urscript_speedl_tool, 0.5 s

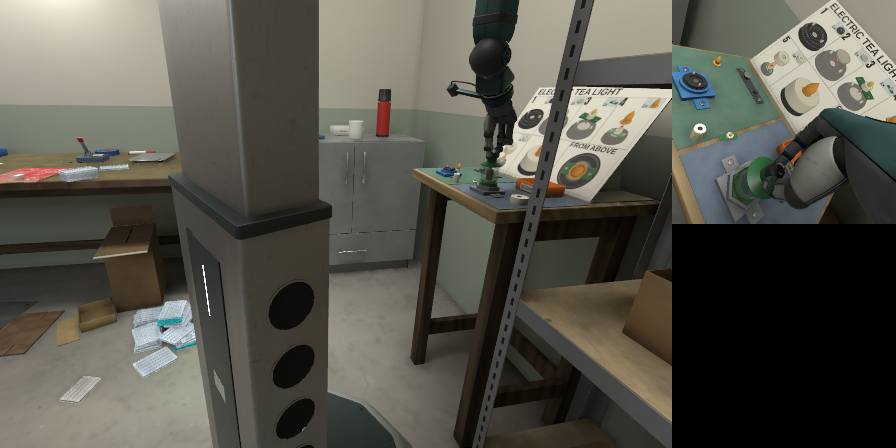R 396 131 852, 0 100 0, 81 0 59, 7, tips 17 30 123, 16 60 125, 6 44 76. Base. Camera 1034, 1 36 93, 100 -2 0

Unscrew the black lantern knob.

speedl(in_tool([0.000, 0.001, 0.000, 0.00, 0.00, -0.02]), a=5)
rq_move(254)
set_thumb([-0.007, 0.006, 0.000])
set_index([0.006, -0.006, -0.001])
set_middle([0.000, 0.002, 0.002])
set_base([0.000, 0.000, 0.000])
